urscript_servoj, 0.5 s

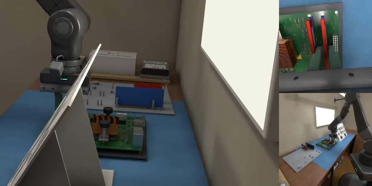R joints 43 40 95 0 45 81, 350 -362 810, 0 0 -100, -82 57 0, 15. Torso joints 379. Base. Camera -111 -1315 1171, 56 79 -26, 83 -56 7
servoj([0.7540, 0.6910, 1.6570, 0.0013, 0.7904, 1.4179])
rq_move(221)
set_torso([0.379])
set_base([0.000, 0.000, 0.0000])

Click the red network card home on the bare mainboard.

servoj([0.7509, 0.6413, 1.6484, 0.0049, 0.8395, 1.4102])
rq_move(227)
set_base([0.000, 0.000, 0.0003])
